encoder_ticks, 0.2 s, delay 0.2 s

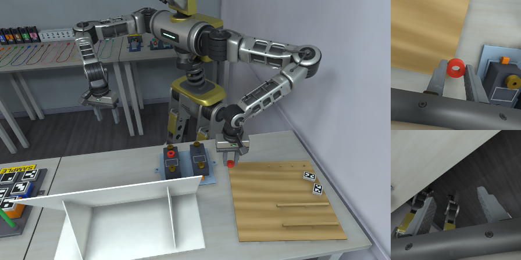R joints 89 16 -99 90 -91 81 -139, 440 -20 161, 0 0 -100, 55 -84 0, 68. L joints 87 113 -118 128 70 -66 69, 203 437 83, 0 1 -100, 76 -64 0, 28. Torso joints 467. Base. Camera 726 843 772, -51 -58 -63, -74 67 -2
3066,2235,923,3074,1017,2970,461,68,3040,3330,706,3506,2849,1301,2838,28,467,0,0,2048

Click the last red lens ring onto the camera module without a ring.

3066,2236,923,3074,1017,2970,461,68,3080,3133,675,3625,2804,1243,3209,14,467,0,0,2048
